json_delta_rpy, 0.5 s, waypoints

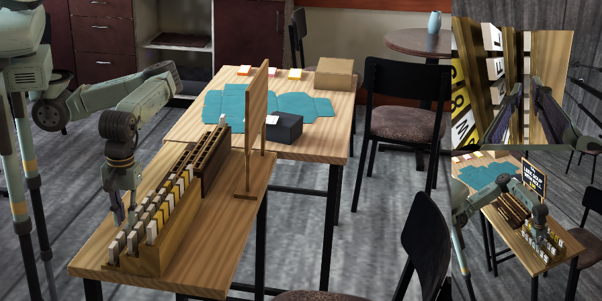R 415 -461 83, 0 0 -100, -91 40 0, 19. Base. Camera 438 -1716 852, 16 89 -43, 98 -18 0

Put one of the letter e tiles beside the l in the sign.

{"arm": {"position": {"x": -0.1, "y": 0.1, "z": -25.3}, "rotation": {"roll": -0.1, "pitch": 0.0, "yaw": 0.0}}}
